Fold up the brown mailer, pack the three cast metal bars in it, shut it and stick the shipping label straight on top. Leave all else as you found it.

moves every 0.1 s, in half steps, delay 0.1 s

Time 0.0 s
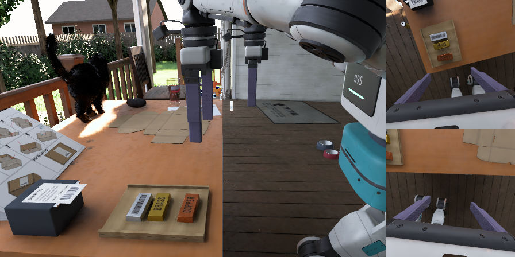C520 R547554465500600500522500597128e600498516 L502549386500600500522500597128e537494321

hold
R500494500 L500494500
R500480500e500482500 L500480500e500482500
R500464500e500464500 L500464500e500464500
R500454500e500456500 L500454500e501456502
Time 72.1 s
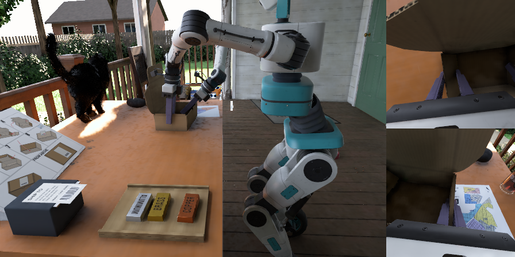C520 R482597579430570515521500598009e546504626 L470592527484599504520500598035e501495459

L500526496511500551500e496516484
L500524496510500550471e491532493
L498514494509500541500
L498506494510500531500
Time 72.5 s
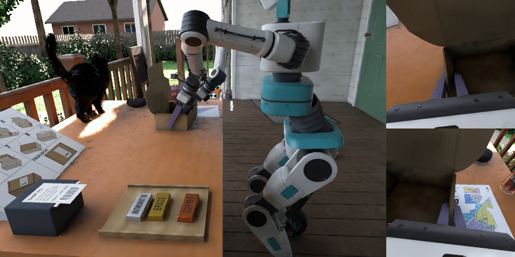C520 R482597579431570515521500598009e546504626 L470596525447584510520501598016e501496457

L497502497506500528500
L496500495506498526500
L496500495504498516500
R502510499 L497500497
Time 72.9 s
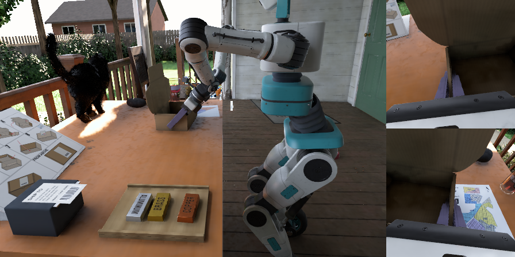C520 R482597579431570515521500598009e546504626 L469596524431571515520499598009e500501457

hold
hold
hold
hold
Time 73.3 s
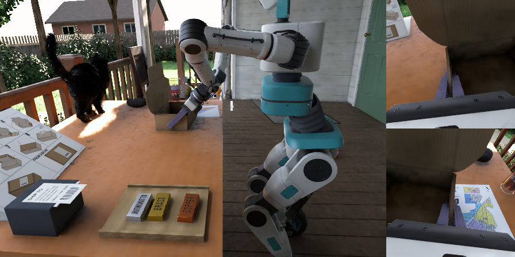C520 R482597579431570515521500598009e546504626 L469596524431571514520500598009e500502457

R500500500500500500500
hold
hold
hold
R501502502500500500517
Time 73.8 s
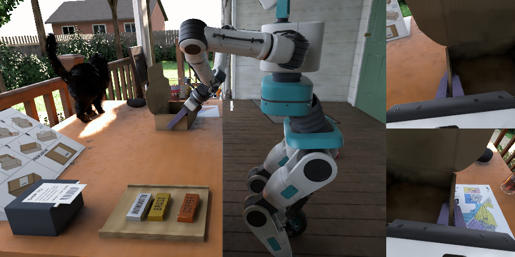C520 R482597579431570514521500598009e546504626 L469596524431571514520500598009e500502457

hold
hold
hold
R499498498
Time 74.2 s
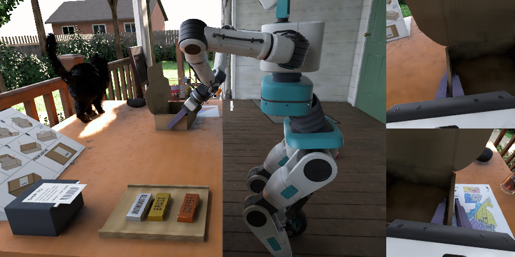C520 R482597579431571515521500598026e546504626 L469596524431571514520500598009e500502457

R523480493
R553454488499500498500
R571436483498500490500
R571430483494500479474
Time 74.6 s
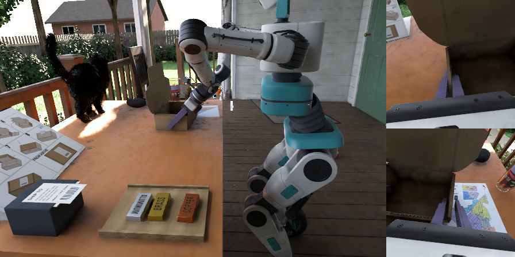C520 R489591578432572514521501598026e548501628 L469596524431571515520500598009e500502457

R537436475491498471500
R493446464490498469500
R449462455490498469500
R418478454489498470500
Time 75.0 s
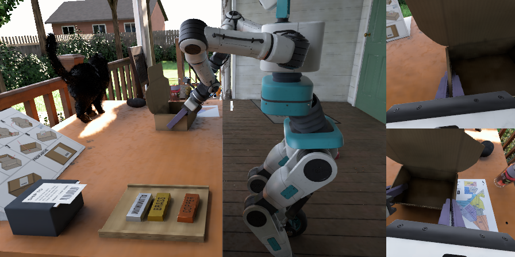C520 R494577571448585509520502598000e554487628 L469596524431571514520500598009e500502457

R412488448489498472500
R417492440489498472500
R433494427489498472500
R453498411488498475500
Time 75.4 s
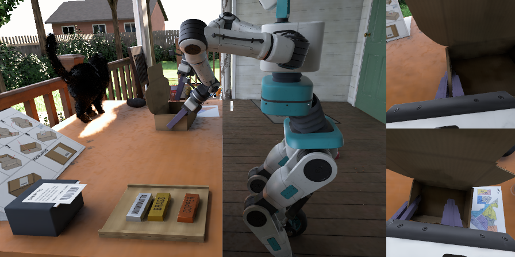C520 R475574559469595502520505598000e544489615 L469596524431571514520500598009e500502457

R465502402490498480500
R468502401494498485500
R469510403497500493500
R472522406
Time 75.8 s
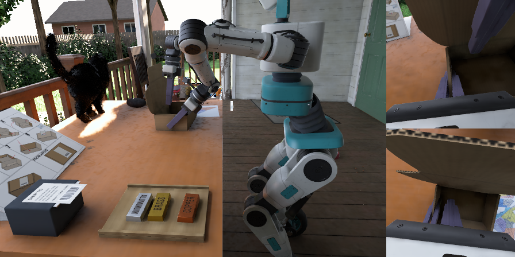C520 R468575537485599496519507598000e533497594 L469596524431571514520500598009e500502457

R482530436
R491534476
R496532501 L500506500
R498528505 L500512500
